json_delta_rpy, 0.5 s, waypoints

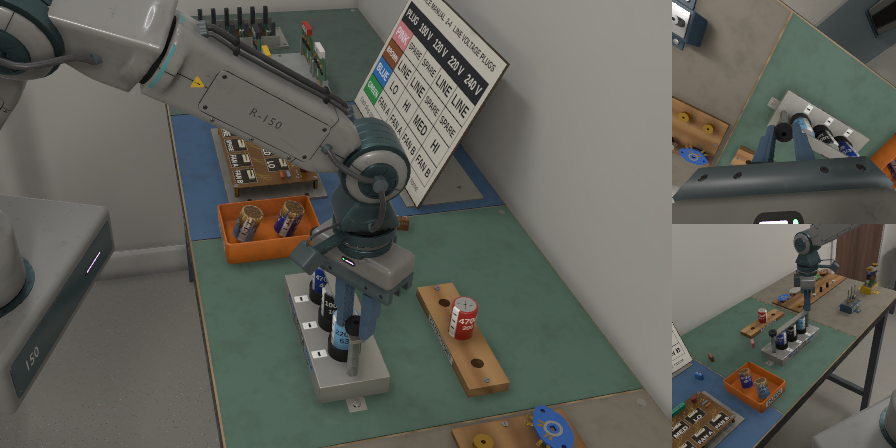R 581 -38 969, -1 0 -100, -85 53 1, 23. Base. Camera 620 -697 1592, -8 80 -59, 99 14 4

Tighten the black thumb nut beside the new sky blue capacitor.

{"arm": {"position": {"x": 0.7, "y": 0.1, "z": -1.2}, "rotation": {"roll": -0.5, "pitch": -0.2, "yaw": -65.4}, "grip": 0.14}}
